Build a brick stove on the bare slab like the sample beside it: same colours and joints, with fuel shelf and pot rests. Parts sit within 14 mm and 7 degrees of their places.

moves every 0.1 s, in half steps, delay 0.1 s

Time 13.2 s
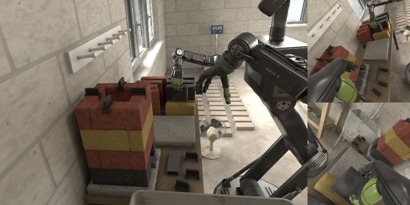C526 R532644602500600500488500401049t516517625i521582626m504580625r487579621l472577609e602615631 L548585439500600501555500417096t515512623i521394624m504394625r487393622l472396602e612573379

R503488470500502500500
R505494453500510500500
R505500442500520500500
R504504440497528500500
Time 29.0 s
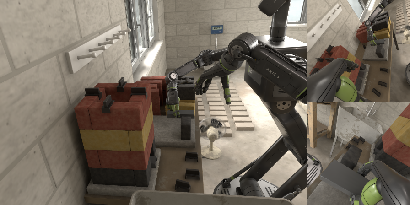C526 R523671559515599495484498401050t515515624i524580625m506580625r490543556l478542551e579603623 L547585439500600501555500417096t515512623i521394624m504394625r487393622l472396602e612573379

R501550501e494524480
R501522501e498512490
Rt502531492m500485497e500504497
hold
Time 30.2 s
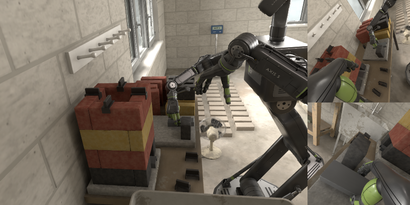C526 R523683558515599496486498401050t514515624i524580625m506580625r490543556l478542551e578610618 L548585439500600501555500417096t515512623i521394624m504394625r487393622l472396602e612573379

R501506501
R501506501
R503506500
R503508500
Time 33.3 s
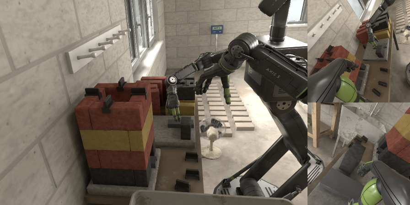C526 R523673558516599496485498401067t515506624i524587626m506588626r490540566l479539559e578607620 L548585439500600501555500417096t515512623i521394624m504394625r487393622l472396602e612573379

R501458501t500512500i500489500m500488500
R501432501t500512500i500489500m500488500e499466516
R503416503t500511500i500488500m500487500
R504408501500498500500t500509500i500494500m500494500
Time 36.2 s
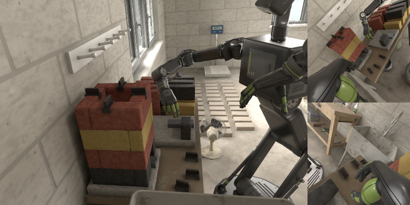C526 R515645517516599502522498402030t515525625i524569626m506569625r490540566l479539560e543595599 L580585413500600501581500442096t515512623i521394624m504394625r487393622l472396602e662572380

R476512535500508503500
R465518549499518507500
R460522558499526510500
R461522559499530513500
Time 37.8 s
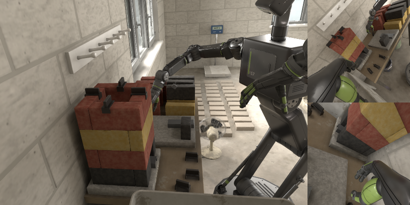C526 R482662559485598511440500420030t515525625i524569626m506569625r490540566l479539560e558592619 L580585414500600501581500442096t515512623i521394624m504394625r487393622l472396602e662572380

R462522547509534511500
R461522548510534510500
R459524550512532508500
R455532557510528507500
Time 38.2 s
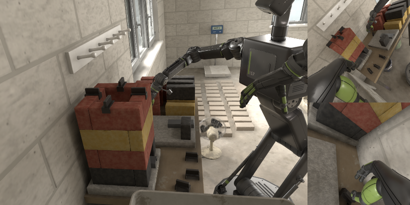C526 R473667570482596522422500438030t515525625i524569626m506569625r490540566l479539560e558595618 L580585414500600501581500442096t515512623i521394624m504394625r487393622l472396602e662572380

R454538561509520505500
R466536545504510504500
R481530526
R493516513
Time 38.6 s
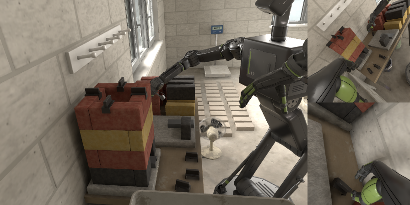C526 R465675581482594529415500448030t515525625i524569626m506569625r490540566l479539560e555599614 L580585414500600501581500442096t515512623i521394624m504394625r487393622l472396602e662572380

hold
hold
hold
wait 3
R501498499
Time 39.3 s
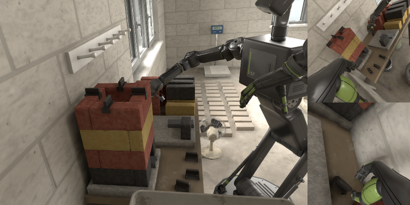C526 R464677582482594529415500448030t515525625i524569626m506569625r490540566l479539560e555600613 L580585414500600501581500442096t515512623i521394624m504394625r487393622l472396602e662572380

hold
hold
hold
R501512501500502500500
R503526500500504500500
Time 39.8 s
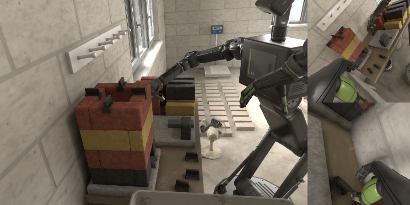C526 R464677582482594529415500448030t515525625i524569626m506569625r490540566l479539560e555600613 L580585414500600501581500442096t515512623i521394624m504394625r487393622l472396602e662572380

R503538500
R504544501499502499500e492516482
R503538503
R501526501
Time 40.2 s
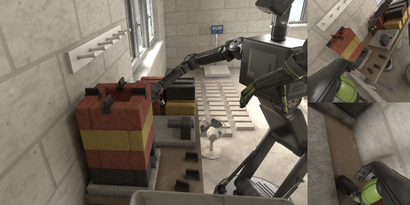C526 R464685582483594529414500449030t515525625i524569626m506569625r490540566l479539560e554604610 L580585414500600501581500442096t515512623i521394624m504394625r487393622l472396602e662572380

R503514500
hold
hold
hold
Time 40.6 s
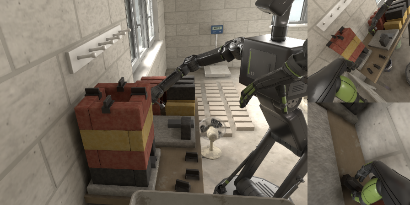C526 R464689582483594529414500450030t515525625i524569626m506569625r490540566l479539560e553606608 L580585414500600501581500442096t515512623i521394624m504394625r487393622l472396602e662572380

R501498501t500506500i500495500m500496500
hold
Ri500494500m500496500
Rt500505500i500494500m500496500
Rt500504500i500494500m500496501
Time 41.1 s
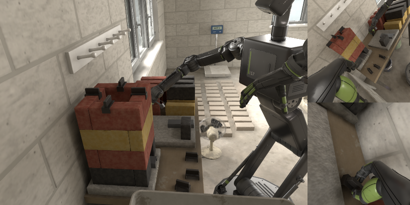C526 R464689582483594529414500450020t515530625i524565626m506565625r490540566l479539560e553606608 L580585414500600501581500442096t515512623i521394624m504394625r487393622l472396602e662572380

Rt500504500i500494500m500496500
Rt500505500i500494500m500495500
Rt500505500i500499500m500495500
Rt499500500m500495500
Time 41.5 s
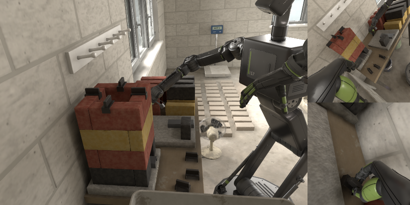C526 R464689582483594529414500450010t515534625i524559626m506561625r490540566l479539560e553606608 L580585414500600501581500442096t515512623i521394624m504394625r487393622l472396602e662572380

Rt500505498i499495498m500499499l500500499
Rt501510497i499492498m500497498r500500498l500500498
Rt501516495i498491498m500495497r500500497l501500497
R503488500t501516494i498491497m500494497
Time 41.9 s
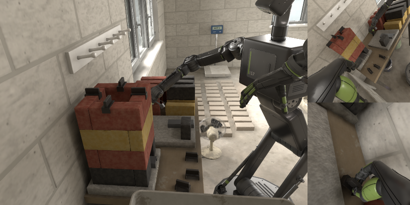C526 R464689582483594529414500450009t515535625i524557626m506559625r490540566l478539559e553606608 L580585414500600501581500442096t515512623i521394624m504394625r487393622l472396602e662572380

R503472500t502516494r500500497l501501497
R500454500m499493497r500500497
R500444500l500500498
R501454499t502515495r500500497l500500498
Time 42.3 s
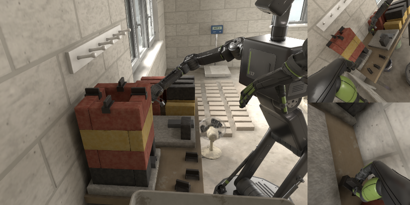C526 R465684582483594529414500450007t515536624i524557626m506559625r490540562l479540556e554603610 L580585414500600501581500442096t515512623i521394624m504394625r487393622l472396602e662572380

hold
R503494500m500494497r500501497l500501498
hold
hold
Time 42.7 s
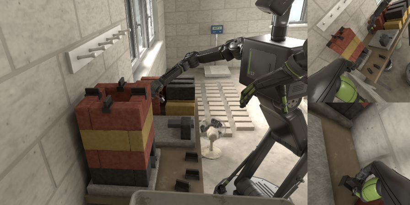C526 R465679582483594529414500450007t515536624i524557626m506559625r490540559l479540553e554601612 L580585414500600501581500442096t515512623i521394624m504394625r487393622l472396602e662572380

R503474500r499501498l500501498
R507450496
R525438485501504501500
R547442470501510501500i498491497r500502499
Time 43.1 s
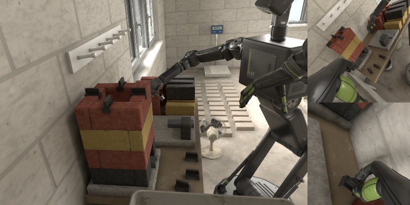C526 R465674581483594529414500450007t515536624i524557626m506559625r490542557l478541551e555599614 L580585414500600501581500442096t515512623i521394624m504394625r487393622l472396602e662572380

R569466455500516500500
R583494443499520499500
R580510429500522500500
R569514417500524500500e482530470
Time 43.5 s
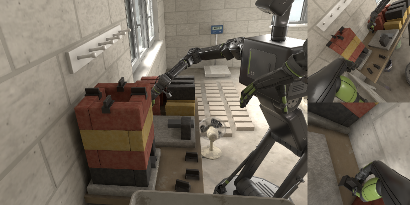C526 R479667572486594531409500459007t515536624i524557626m506559625r490543556l478541551e559597618 L580585414500600501581500442096t515512623i521394624m504394625r487393622l472396602e662572380

R557512406500524500500e469536452
R549510401501522499500
R543510398500522497500
R537510398499524499500
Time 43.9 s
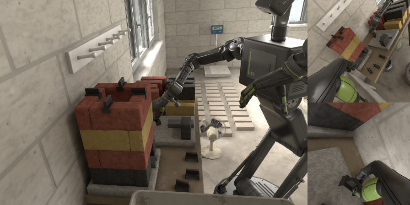C526 R490670555490594533403499474007t515536624i524557626m506559625r490543556l478541551e554605609 L580585414500600501581500442096t515512623i521394624m504394625r487393622l472396602e661573380

R530508397500524500500
R529506393501522499500e469540389
R527506394501522499500e475532386
R527506394500522500500e484530382
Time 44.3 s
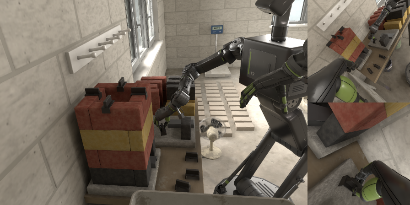C526 R499673529497594534400499493007t515536624i524557626m506559625r490543556l478541551e547616588 L580585413500600501581500442096t515512623i521394624m504394625r487393622l472396602e662572380

R527508394500522500500e496526378
R526508396500520500500e503518377
R525512400500516500500e510512384
R525516406499510499500e516508392
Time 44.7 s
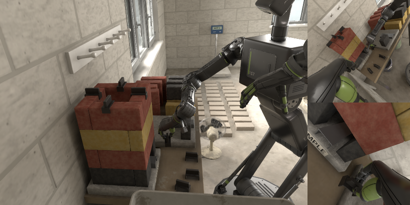C526 R504675506503594534400499510007t515536624i524557626m506559625r490543556l478541551e545621562 L580585413500600501581500442096t515512623i521394624m504394625r487393622l472396602e662572380

R520518431e517504420
R513518457500502500500e515502449
R505510483
R503500497
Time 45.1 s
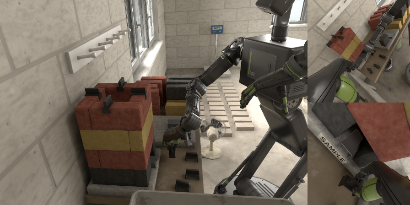C526 R508680489505594535401500515007t515536624i524557626m506559625r490543556l478541551e549622544 L580585413500600501581501442096t515512623i521394624m504394625r487393622l472396602e662572380

hold
hold
hold
hold
